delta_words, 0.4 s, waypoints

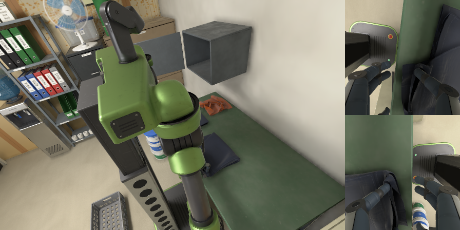R 19 905 509, 15 99 7, -89 16 -42, 51, tips 0 -35 145, 12 33 146, -12 33 146. L -43 906 638, 15 99 6, 89 -16 42, 49, tips 0 34 145, 12 -32 146, -12 -32 147. Base. Camera 935, -12 63 77, 98 18 0

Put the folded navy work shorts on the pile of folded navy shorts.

R left 23 up 2 near 10 tipnear 2 tipleft 5 close 1t500501501i500500500m500500500 L left 23 up 2 near 10 tipnear 2 tipleft 5 open 2t500501500i500499500m500499500 B500500500
